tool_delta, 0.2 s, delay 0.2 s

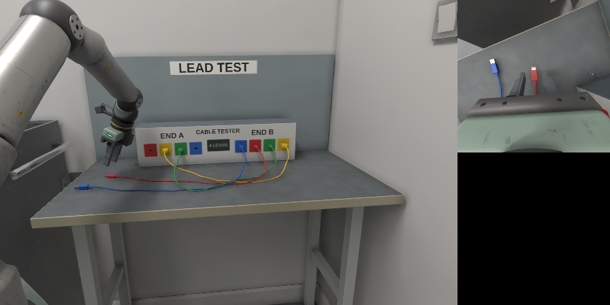R -396 272 915, -41 91 8, 18 0 98, 35. Camera 334, 0 27 96, 100 2 0

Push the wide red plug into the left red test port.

R494500512500500499500
